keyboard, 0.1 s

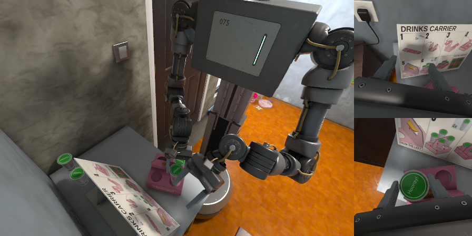R 36 664 365, -6 91 -42, -99 0 13, 64. L 50 517 211, -64 67 -38, -51 0 86, 72. Base. Camera 1581, 4 69 73, 100 -6 0

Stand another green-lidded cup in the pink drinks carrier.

R> f4 s1 x2
